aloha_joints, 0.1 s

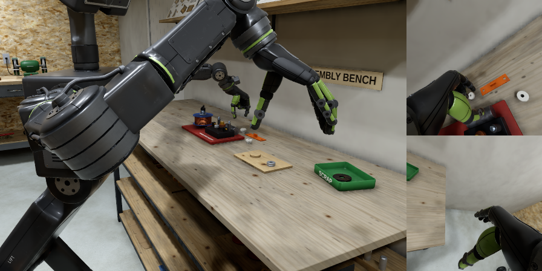R joints 100 52 -63 103 -105 98 -134, 500 -247 293, 0 0 -100, 100 0 0, 96, tips 15 -12 123, 21 106 124, 4 106 125, -13 107 122, -28 104 102. L joints 59 98 -61 86 74 -56 33, 396 669 107, 0 1 -100, -78 -62 -1, 28, tips 15 -17 124, 15 -77 126, 7 -44 73, -10 -41 64, -22 -40 56. Torso joints 387. Base. Camera 428 -825 435, -13 95 -27, 99 13 -1
[1.037, 1.717, -1.072, 1.503, 1.297, -0.978, 0.581, 0.29, 0.015, -0.017, 0.124, 0.015, -0.077, 0.126, 0.007, -0.044, 0.073, -0.010, -0.041, 0.064, -0.022, -0.040, 0.056, 1.747, 0.911, -1.107, 1.797, -1.827, 1.710, -2.338, 1.00, 0.015, -0.012, 0.123, 0.021, 0.106, 0.124, 0.004, 0.106, 0.125, -0.013, 0.107, 0.122, -0.028, 0.104, 0.102, 0.387, 0.000, 0.000, 0.000]

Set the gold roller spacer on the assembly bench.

[1.110, 1.860, -1.147, 1.636, 1.325, -0.999, 0.636, 0.29, 0.015, -0.017, 0.124, 0.015, -0.077, 0.125, 0.007, -0.043, 0.073, -0.010, -0.041, 0.065, -0.022, -0.040, 0.058, 1.746, 0.910, -1.109, 1.797, -1.829, 1.709, -2.338, 1.00, 0.015, -0.012, 0.123, 0.021, 0.106, 0.124, 0.004, 0.106, 0.125, -0.013, 0.107, 0.122, -0.028, 0.104, 0.102, 0.388, 0.000, 0.000, 0.000]
